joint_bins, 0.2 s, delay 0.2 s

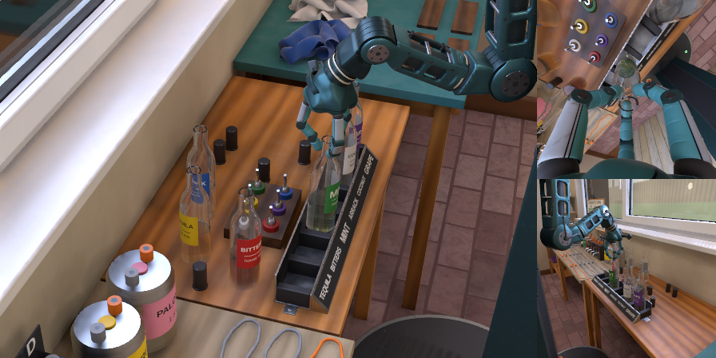R joints -36 -15 130 -13 -77 -160, 303 136 223, -1 0 -100, -96 -27 1, 20, tips 0 -16 151, 17 10 152, -17 10 152. Torso joints 802. Base. Camera -208 1405 1174, 36 -71 -60, -88 -46 3

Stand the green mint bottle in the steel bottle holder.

128 128 126 128 131 129 27 128 128 128 128 128 128 128 128 128 128 128 128 128
